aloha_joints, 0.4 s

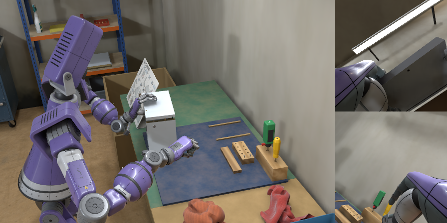R joints 36 65 -34 126 5 -24 65, 508 -171 1103, 62 36 -70, 66 25 71, 13, tips 15 27 125, 15 66 125, 6 44 74, -10 40 66. L joints 25 70 -59 114 -98 -81 141, 431 288 1091, 100 -4 1, 1 0 -100, 42, tips 15 -18 124, 21 -75 125, 4 -75 125, -13 -76 122. Torso joints 506. Base. Camera 210 -1397 1999, 14 86 -49, 98 -20 -6
[0.428, 1.214, -1.036, 1.984, -1.717, -1.420, 2.453, 0.44, 0.015, -0.018, 0.124, 0.021, -0.075, 0.125, 0.004, -0.075, 0.125, -0.013, -0.076, 0.122, 0.635, 1.141, -0.601, 2.194, 0.094, -0.416, 1.132, 0.13, 0.015, 0.027, 0.125, 0.015, 0.066, 0.125, 0.006, 0.044, 0.074, -0.010, 0.040, 0.066, 0.506, 0.000, 0.000, 0.000]

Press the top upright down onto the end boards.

[0.277, 1.322, -1.081, 2.109, -1.788, -1.588, 2.414, 0.44, 0.014, -0.018, 0.124, 0.021, -0.076, 0.125, 0.003, -0.076, 0.125, -0.013, -0.075, 0.122, 0.636, 1.140, -0.602, 2.193, 0.095, -0.416, 1.131, 0.13, 0.015, 0.028, 0.125, 0.015, 0.066, 0.125, 0.007, 0.043, 0.074, -0.010, 0.040, 0.066, 0.506, 0.000, 0.000, 0.000]
